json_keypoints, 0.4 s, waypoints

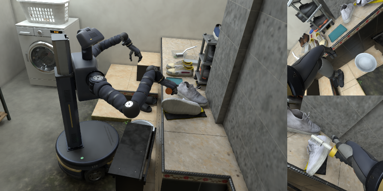R 520 -376 834, 17 -11 -98, 89 -41 20, 0, tips 66 96 78, 21 45 90, 5 41 84, -11 40 79, -29 45 71. L 490 240 836, 0 0 -100, -87 49 0, 50, tips 15 -14 124, 23 -79 125, 6 -79 125, -10 -40 66, -22 -39 60. Base. Camera -138 -1401 1564, 35 78 -53, 93 -37 6
{"right": {"points": [499.3, -362.8, 951.3, 511.0, -372.0, 831.8, 528.8, -380.1, 835.8], "thumb": [65.8, 96.0, 77.9], "index": [21.3, 45.3, 89.6], "middle": [4.7, 40.5, 84.4], "ring": [-11.2, 39.6, 79.3], "little": [-28.8, 44.6, 71.4]}, "left": {"points": [490.0, 240.2, 955.6, 459.5, 257.6, 835.6, 520.2, 223.2, 835.5], "thumb": [15.1, -14.5, 124.0], "index": [23.4, -79.4, 124.9], "middle": [6.4, -79.1, 125.0], "ring": [-9.8, -40.3, 65.7], "little": [-21.6, -39.1, 59.5]}, "base": [0.0, 0.0, 0.000]}

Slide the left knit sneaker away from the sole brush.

{"right": {"points": [499.2, -362.7, 951.7, 510.8, -371.9, 832.2, 528.6, -380.0, 836.2], "thumb": [64.1, 95.4, 80.0], "index": [21.3, 43.7, 85.0], "middle": [4.7, 40.3, 78.2], "ring": [-11.2, 39.5, 74.1], "little": [-28.9, 44.5, 69.6]}, "left": {"thumb": [15.0, -15.0, 124.0], "index": [23.5, -79.1, 124.9], "middle": [6.1, -78.6, 125.0], "ring": [-9.8, -40.5, 65.7], "little": [-21.4, -39.4, 59.4]}, "base": [4.4, -0.1, -0.039]}
